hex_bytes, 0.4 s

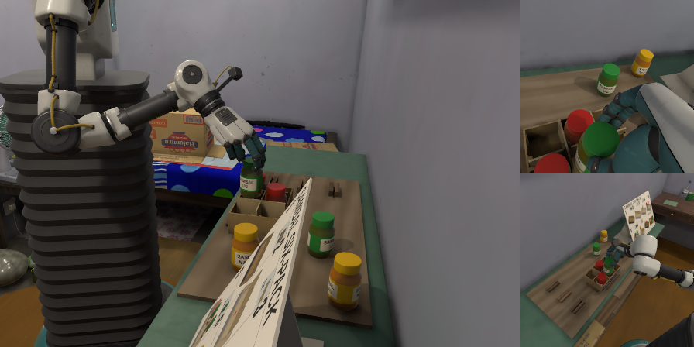R -9 296 852, 32 93 20, 60 -3 -80, 37, tips 16 20 124, 24 72 125, 6 71 125, -10 42 56, -22 41 51. Base. Camera 450, 1 36 93, 100 -4 0

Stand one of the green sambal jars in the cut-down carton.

7317F0A06800800800C64800800800800800800800800800800800800800800800800800800
